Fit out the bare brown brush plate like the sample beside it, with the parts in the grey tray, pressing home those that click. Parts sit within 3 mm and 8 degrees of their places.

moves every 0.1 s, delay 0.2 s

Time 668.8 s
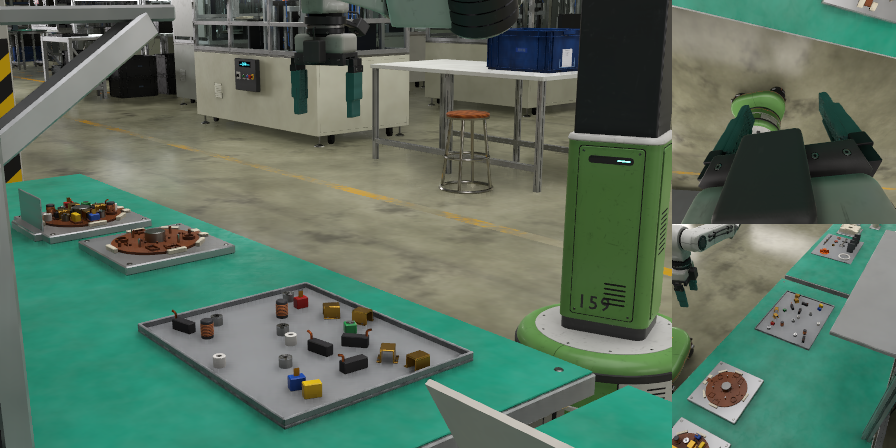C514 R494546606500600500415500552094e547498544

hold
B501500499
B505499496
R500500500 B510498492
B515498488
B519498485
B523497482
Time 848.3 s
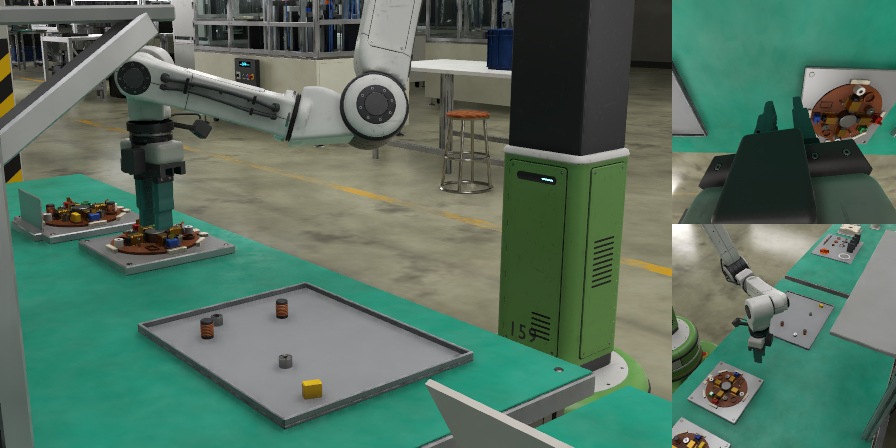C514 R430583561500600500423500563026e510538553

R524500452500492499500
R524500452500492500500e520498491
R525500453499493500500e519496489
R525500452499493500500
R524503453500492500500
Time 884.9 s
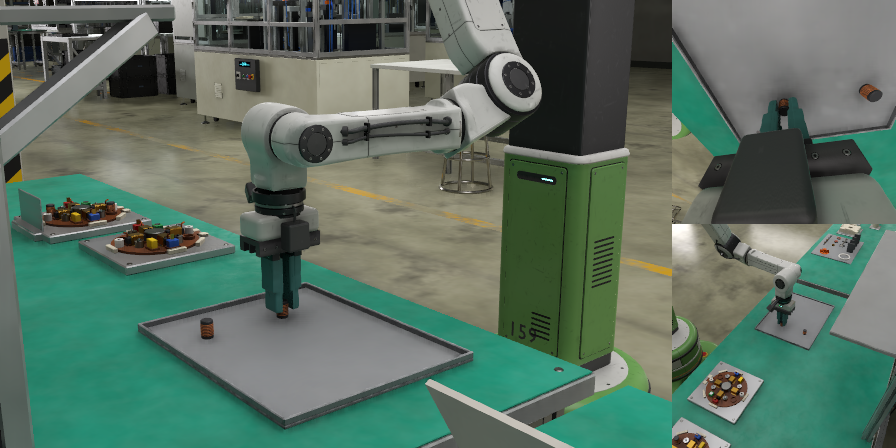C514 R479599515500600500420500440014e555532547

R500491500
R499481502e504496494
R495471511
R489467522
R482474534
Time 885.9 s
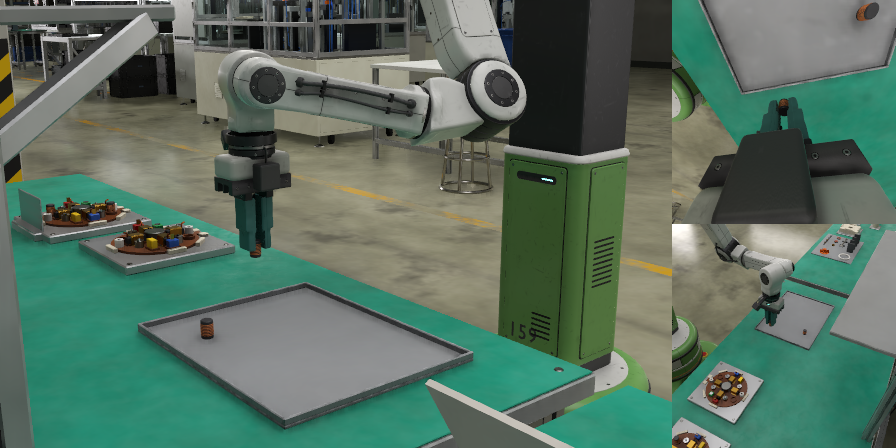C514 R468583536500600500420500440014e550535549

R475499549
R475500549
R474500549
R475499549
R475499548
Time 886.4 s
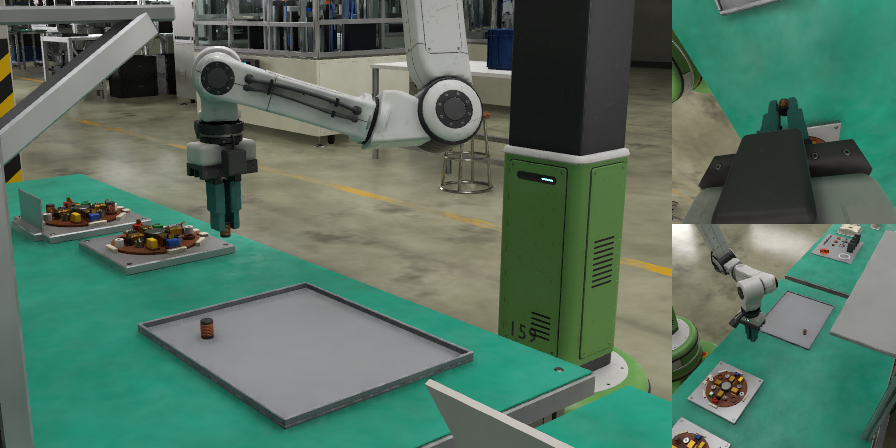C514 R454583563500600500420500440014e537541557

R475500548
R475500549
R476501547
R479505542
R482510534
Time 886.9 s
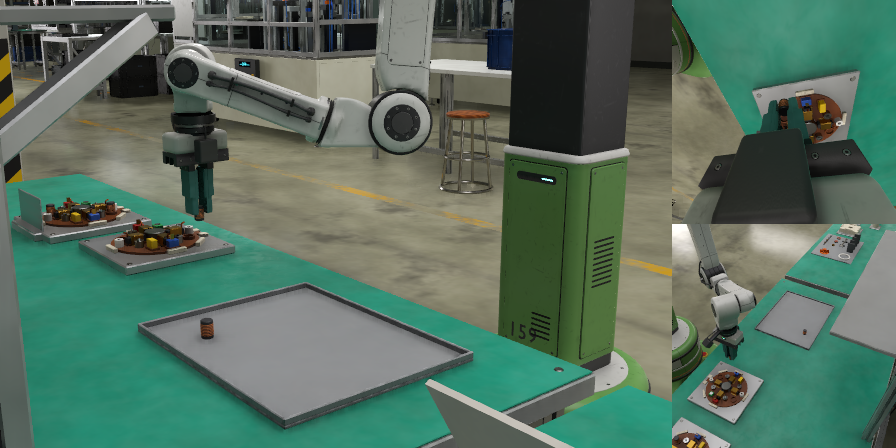C514 R440583590501600500420500440014e522545575

R489512519
R496512507
R500508501
hold
hold
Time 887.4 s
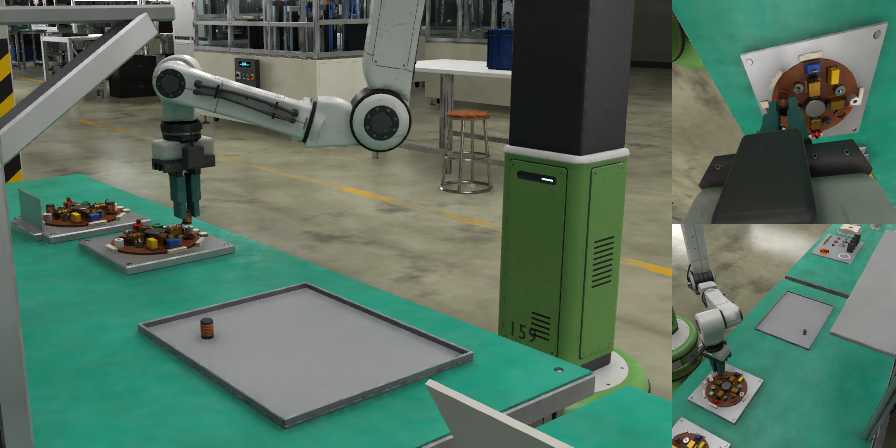C514 R434589601500600500420500440014e515545589

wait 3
R500502500
R501504500
R501505500
R501505500
R500506500
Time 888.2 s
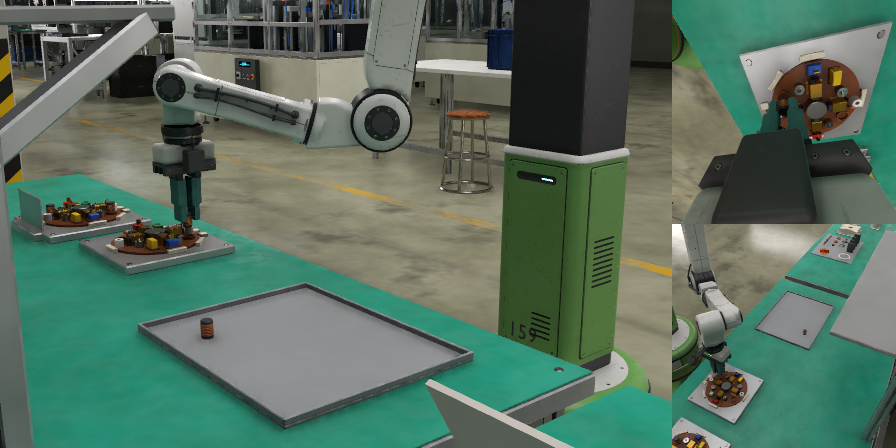C514 R434590602500600500420500440014e516546588

R500506500
R500505500
R500505500
R500505500
R500505500
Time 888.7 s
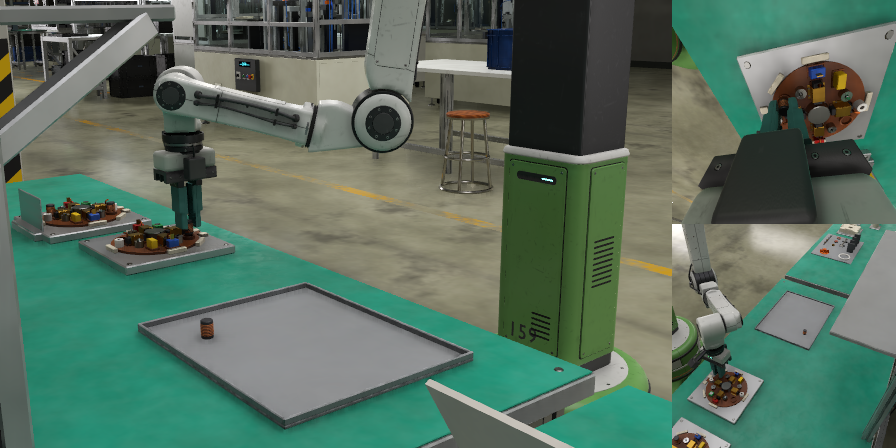C514 R434593602500600500420500440014e516546587

R500504500
R500502500
hold
hold
R500501500500500500510
R500501500500500500505
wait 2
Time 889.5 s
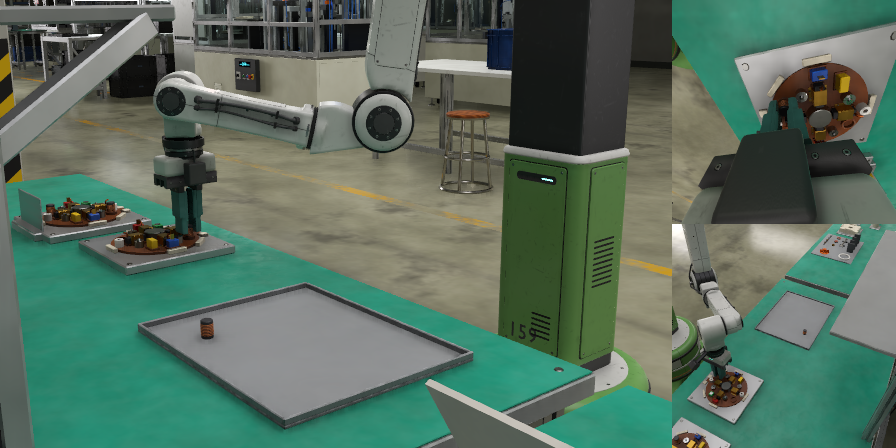C514 R434595601500600500420500440014e516546586

R500499500
hold
hold
hold
hold
R500491500
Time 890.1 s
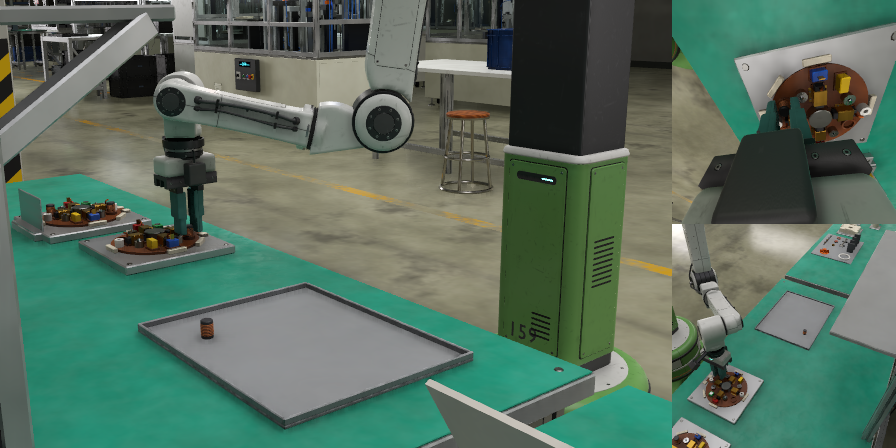C514 R434595601500600500420500440019e516546586

R501483498
R503477486
R506475472500500500507
R508481459
R510490453e510499482
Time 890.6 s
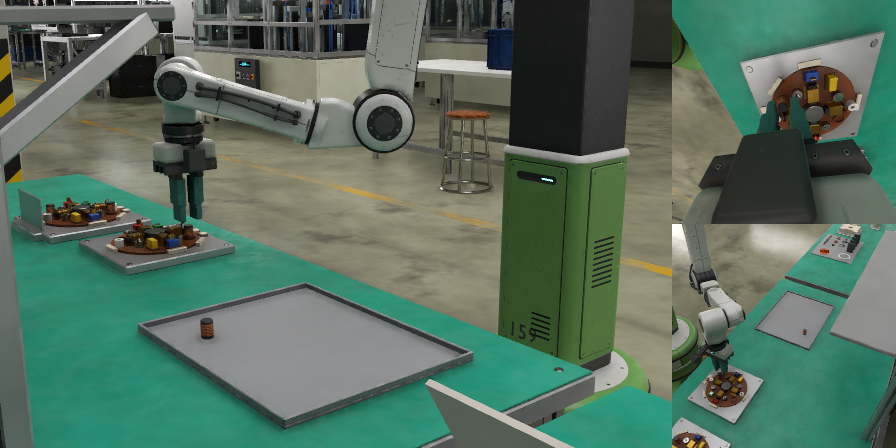C514 R435588597500600500420500440019e516546586

R511496450e511499483
R511498449e511499484
R511500449e509500487
R511500448
R511500449
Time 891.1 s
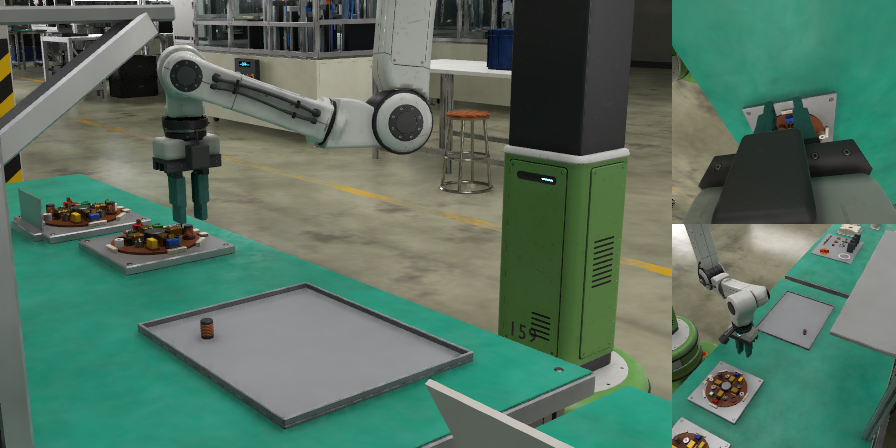C514 R440583571500600500420500440026e521545577

R510500449
R510500449
R510499449e474500533
R511500449499499500500e457497543
R510500449e446491535
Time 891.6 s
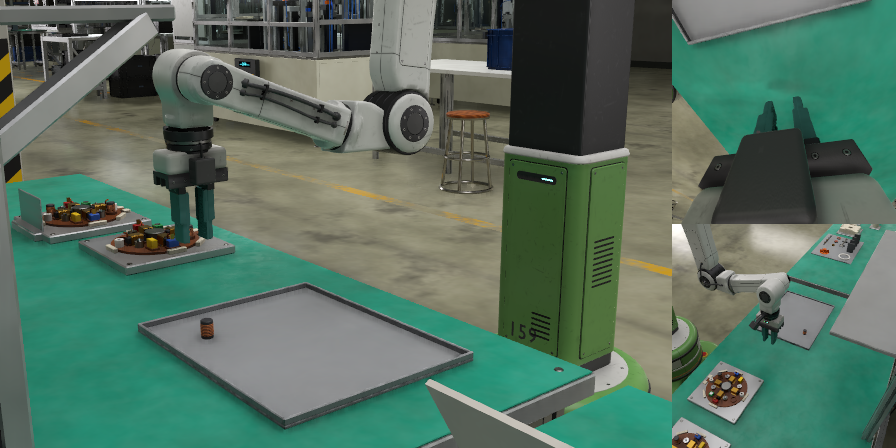C514 R446584543500600501420500440026e521545577

R511500449e448488515
R511499447e457488494
R510502448e465489482
R509505449e470488477
R508512456e477489476
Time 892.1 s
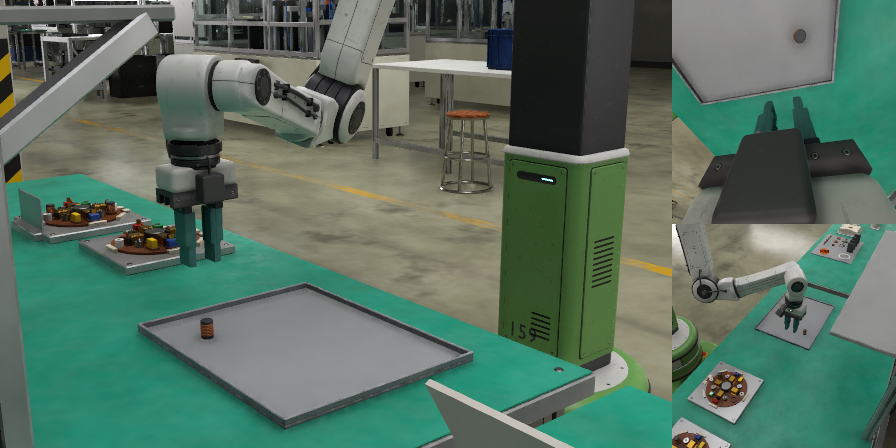C514 R453584515500600501420500439026e496541588

R507518465e486492479
R503518479
R500514492
R499508499
hold
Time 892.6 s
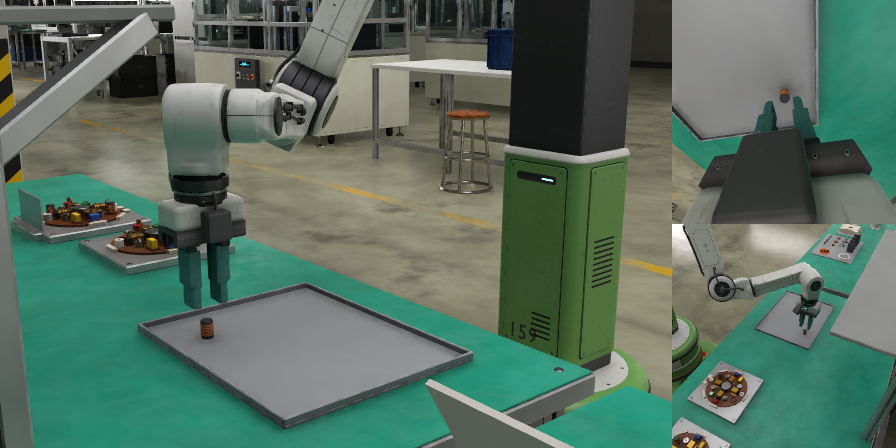C514 R456592498500600501420500440026e485536577

hold
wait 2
R500503500500501500500
R500507500
R501510501
R501511501
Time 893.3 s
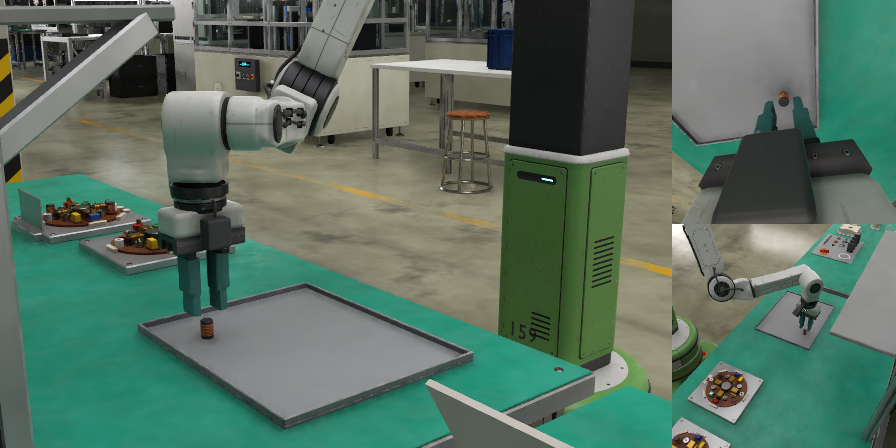C514 R456594498500600500420500440026e486536577

R500509500
R500506500
R500504500
hold
hold
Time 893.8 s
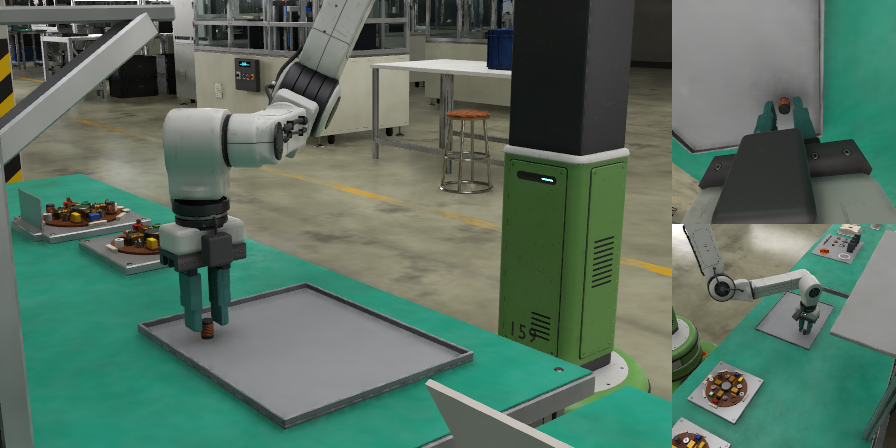C514 R456599498500600500420500440026e486537577

R500499500500500500474
hold
hold
hold
hold
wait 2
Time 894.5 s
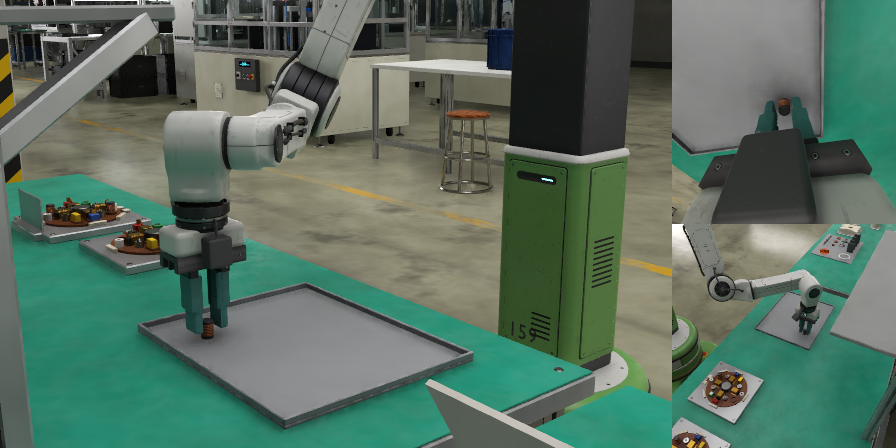C514 R456599498500600500420500440019e486537577

hold
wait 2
R500490500
R499480502e501501502
R494471512
R489468524
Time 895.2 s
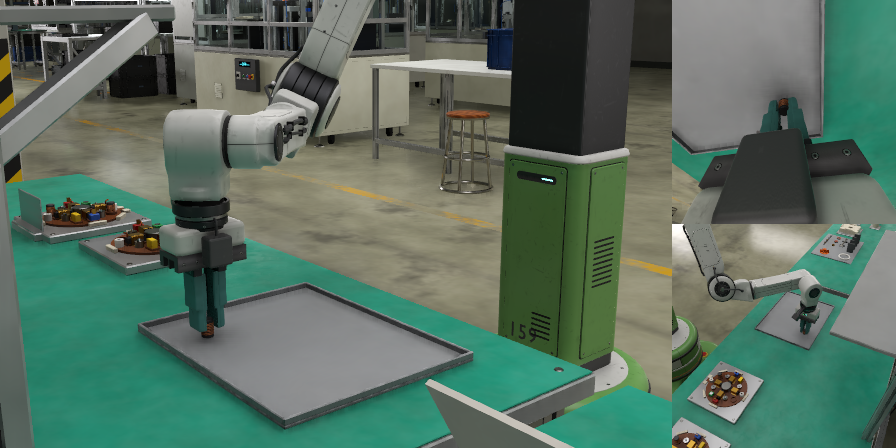C514 R456598498500600500420500440014e486536577

R482474536
R478484545e512506523
R476492549e516506522
R476497550e514505521
R475500550e511503520
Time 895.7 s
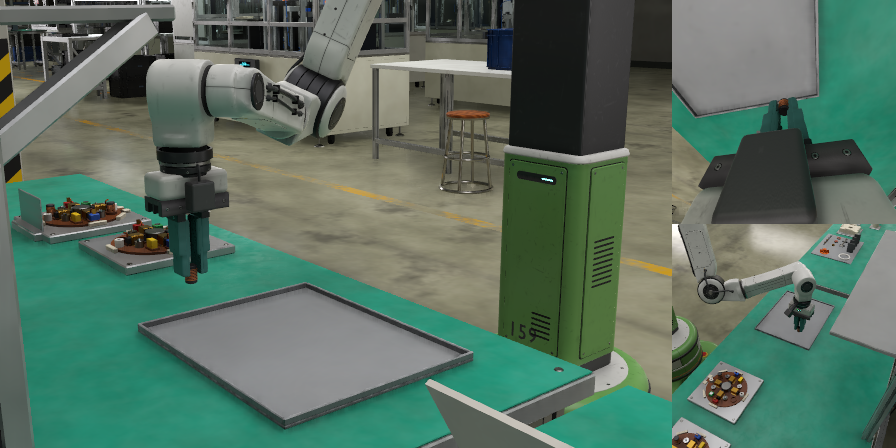C514 R449584512500600499420499440014e489539586

R475500550e509502519
R475500550e506500519
R475500550e503499519
R476500550e500497520
R476499550e498495521
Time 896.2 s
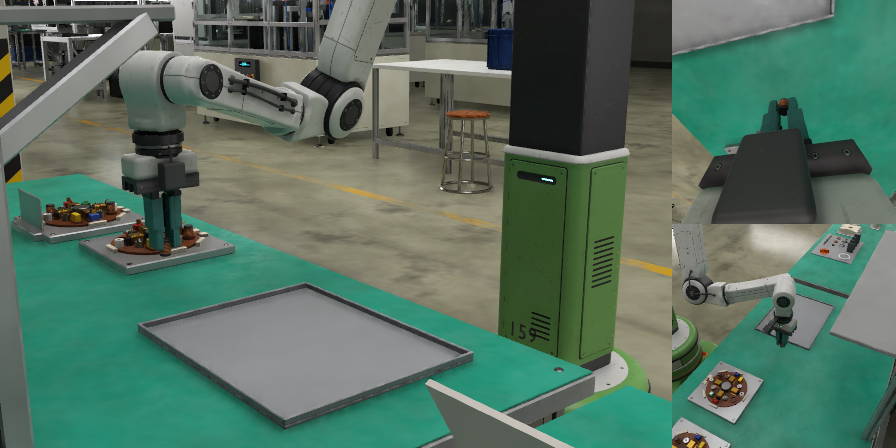C514 R435584539500600500420500440014e496540597

R475499549e496494521
R475500549e494492521
R475500550e492491522
R475499550e491490522
R476499549e490489522
